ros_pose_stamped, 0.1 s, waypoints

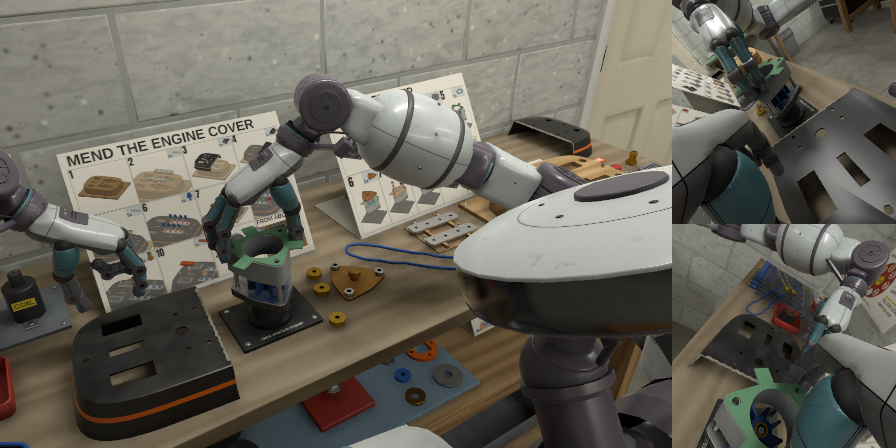R 684 140 152, 0 3 -100, 5 100 3, 96, tips 22 1 153, 30 117 155, 6 119 154. L 718 382 100, 0 -4 -100, 1 100 -4, 40, tips 21 -17 153, 21 -100 154, 9 -54 93. Camera -56 305 632, 80 -33 -51, -39 -92 -2
right_pose: {position: {x: 0.6839, y: 0.1402, z: 0.1521}, orientation: {x: -0.023, y: -1.000, z: -0.016, w: 0.003}}
right_gripper: {position: 0.0963}
right_thumb: {thumb_x: 0.0219, thumb_y: 0.0010, thumb_z: 0.1529}
right_index: {index_x: 0.0301, index_y: 0.1170, index_z: 0.1547}
right_middle: {middle_x: 0.0056, middle_y: 0.1185, middle_z: 0.1542}
left_pose: {position: {x: 0.7181, y: 0.3819, z: 0.0998}, orientation: {x: 0.003, y: 1.000, z: -0.022, w: 0.000}}
left_gripper: {position: 0.0399}
left_thumb: {thumb_x: 0.0213, thumb_y: -0.0166, thumb_z: 0.1532}
left_index: {index_x: 0.0213, index_y: -0.0996, index_z: 0.1543}
left_middle: {middle_x: 0.0087, middle_y: -0.0542, middle_z: 0.0929}

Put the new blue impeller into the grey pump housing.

right_pose: {position: {x: 0.6839, y: 0.1407, z: 0.1453}, orientation: {x: -0.022, y: -1.000, z: -0.017, w: 0.002}}
right_gripper: {position: 0.0815}
right_thumb: {thumb_x: 0.0212, thumb_y: 0.0136, thumb_z: 0.1537}
right_index: {index_x: 0.0288, index_y: 0.1108, index_z: 0.1557}
right_middle: {middle_x: 0.0070, middle_y: 0.1133, middle_z: 0.1542}
left_pose: {position: {x: 0.7182, y: 0.3831, z: 0.0997}, orientation: {x: -0.003, y: 1.000, z: -0.023, w: -0.001}}
left_gripper: {position: 0.0402}
left_thumb: {thumb_x: 0.0213, thumb_y: -0.0168, thumb_z: 0.1532}
left_index: {index_x: 0.0209, index_y: -0.0996, index_z: 0.1541}
left_middle: {middle_x: 0.0080, middle_y: -0.0542, middle_z: 0.0928}
